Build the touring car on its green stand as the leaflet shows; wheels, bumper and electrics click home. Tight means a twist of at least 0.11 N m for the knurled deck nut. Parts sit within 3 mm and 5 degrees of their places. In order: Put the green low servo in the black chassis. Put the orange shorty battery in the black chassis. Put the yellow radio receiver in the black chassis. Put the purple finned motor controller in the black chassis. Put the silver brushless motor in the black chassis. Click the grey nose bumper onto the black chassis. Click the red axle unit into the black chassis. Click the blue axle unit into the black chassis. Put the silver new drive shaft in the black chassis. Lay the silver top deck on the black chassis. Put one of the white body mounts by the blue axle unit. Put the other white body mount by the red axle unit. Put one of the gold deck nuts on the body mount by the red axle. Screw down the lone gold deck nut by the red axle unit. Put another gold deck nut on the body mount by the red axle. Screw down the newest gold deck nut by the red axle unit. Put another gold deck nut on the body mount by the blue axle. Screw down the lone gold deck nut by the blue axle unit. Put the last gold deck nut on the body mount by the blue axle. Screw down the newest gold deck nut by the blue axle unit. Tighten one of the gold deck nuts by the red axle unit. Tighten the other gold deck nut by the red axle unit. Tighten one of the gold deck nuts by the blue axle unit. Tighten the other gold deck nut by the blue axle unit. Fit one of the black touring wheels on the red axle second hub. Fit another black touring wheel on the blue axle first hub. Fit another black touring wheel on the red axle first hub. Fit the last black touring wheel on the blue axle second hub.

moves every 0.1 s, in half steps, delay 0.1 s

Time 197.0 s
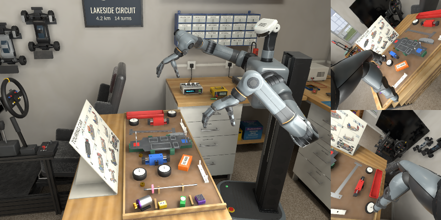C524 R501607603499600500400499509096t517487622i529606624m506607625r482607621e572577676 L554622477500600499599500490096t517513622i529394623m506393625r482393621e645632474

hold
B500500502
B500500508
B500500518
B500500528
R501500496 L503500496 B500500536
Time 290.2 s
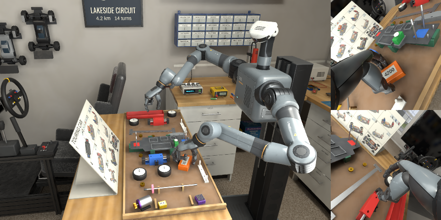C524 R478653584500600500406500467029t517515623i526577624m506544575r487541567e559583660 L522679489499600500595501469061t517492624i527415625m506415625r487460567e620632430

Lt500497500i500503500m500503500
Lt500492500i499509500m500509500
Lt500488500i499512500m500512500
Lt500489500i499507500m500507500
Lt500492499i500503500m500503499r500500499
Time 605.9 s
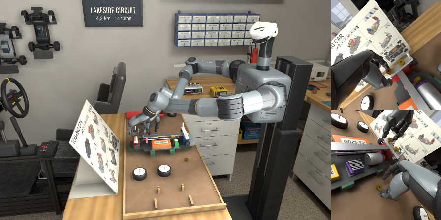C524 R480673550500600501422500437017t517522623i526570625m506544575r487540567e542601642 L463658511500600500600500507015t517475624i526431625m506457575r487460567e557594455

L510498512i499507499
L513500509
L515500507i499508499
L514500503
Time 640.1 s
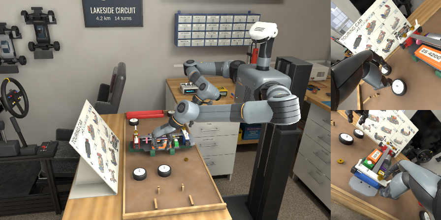C524 R527657539499600499401499487015t517525624i525569625m506544575r487540566e539603634 L494653477501600500600499496014t517475624i525432625m506456575r487460567e594584429

R517498497
R515500495i500498500e497492495
R514500493e496494491
R510500492i500503501
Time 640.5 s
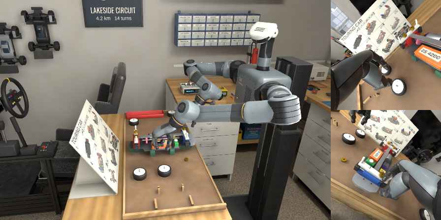C524 R530657539499600499401499487011t517525624i525562623m506544575r487540566e538603633 L494653477500600500600500496014t517475624i525432625m506456575r487460567e594584429

R508500489i500504501
R507502487i500505501
R505502487i501506501
R501502486i501507502
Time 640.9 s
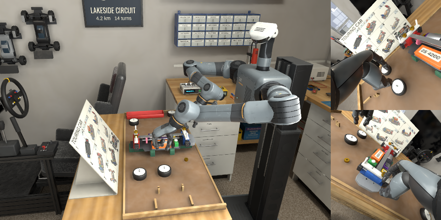C524 R532657537499600499401499487011t517525624i525563624m506544575r487540566e537603631 L495653477500600500600500496014t517475624i525432625m506456575r487460567e594584429

R498502487i501508502
R496502487i501509502
R492502488i501509501
R490502490i501509501
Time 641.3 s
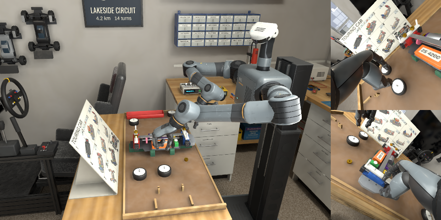C524 R532657535500600499401499486013t517525624i525565625m506544575r487540566e536604629 L495653476500600500600500496014t517475624i525432625m506456575r487460567e594584429

R487502491i501509501
R487502493
R486502497
R486500499
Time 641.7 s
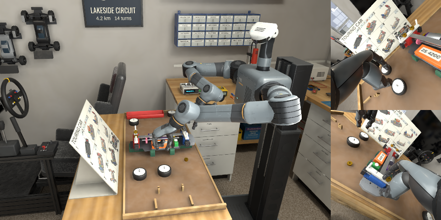C524 R530657533500600499401500486016t517525624i526572625m506544575r487540566e536604627 L495653476500600500600500496014t517475624i525432625m506456575r487460567e595584429

R487500502i500501500
R489500502i500497500
R491500504i500495500
R491500506i499494500
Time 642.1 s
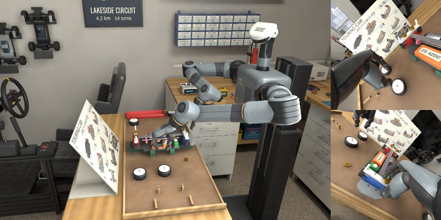C524 R527657533500600499401500486017t517525624i526573626m506544575r487540566e536604627 L494653476500600500600500496014t517475624i525432625m506456575r487460567e594584429

R490500508i500495499
R492500511
R495500513i500496499
R497500514
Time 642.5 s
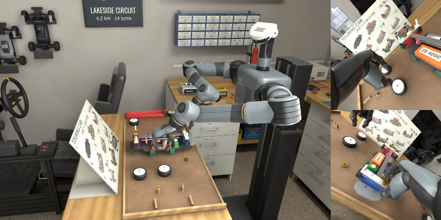C524 R525657534500600499401500486015t517525624i526570625m506544575r487540566e537604629 L494653476500600500600500496014t517475624i525432625m506456575r487460567e594584429

hold
Ri500495499
hold
hold
Ri499494499
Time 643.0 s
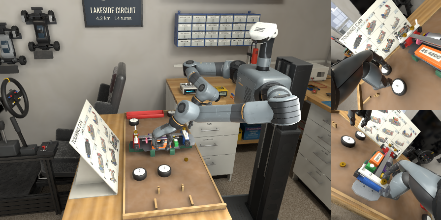C524 R525657535500600499401499486015t517525624i526570625m506544575r487540566e537604631 L494653476500600500600500496014t517475624i525432625m506456575r487460567e594584429

Ri499494498
R503500505
R505500507i499494498
R504498511
R505498513i499494499
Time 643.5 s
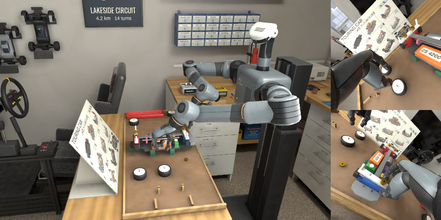C524 R525657536500600499401499486015t517525624i526569625m506544575r487540566e537604631 L494653476500600500600500496014t517475624i525432625m506456575r487460567e594584429

R509500514i499493499
R512500511
R514500509
R515500505
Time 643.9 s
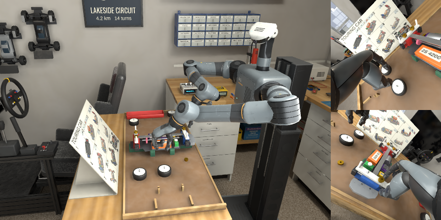C524 R525657538499600499401499487015t517525624i526570625m506544575r487540566e538603633 L494653476500600500600499496014t517475624i525432625m506456575r487460567e594584429

R518500504i499491498
R520500500
R519500498
R515500495e497496493
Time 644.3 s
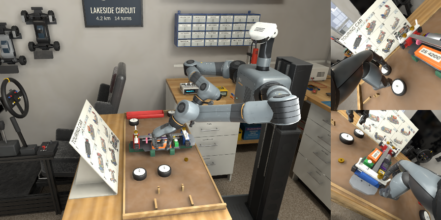C524 R528657540499600499401499487013t517525624i525565624m506544575r487540566e539604634 L494653477500600500600500496014t517475624i525432625m506456575r487460567e594584429

R514500493i500499500e496496489
R512500490i500501501e496496491
R512502490i500503501e496504489
R509502487i500505501e495502487
